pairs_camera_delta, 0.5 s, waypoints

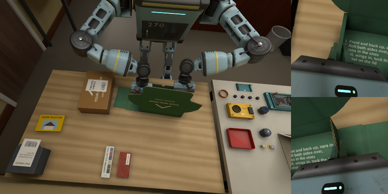R -29 32 877, -9 84 53, -99 -11 1, 2. L 211 29 866, 0 90 43, -98 -8 15, 16. Base. Camera 805, 5 -47 -88

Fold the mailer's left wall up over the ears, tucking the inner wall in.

R: position x=-2 y=+5 z=+7 rotation rx=+0.0 ry=+0.3 rz=+0.0 grip=-2 | L: position x=-1 y=+16 z=+25 rotation rx=+0.2 ry=+0.9 rz=-0.9 grip=-3 | base forward=+0 left=+0 turn_left=+0.0
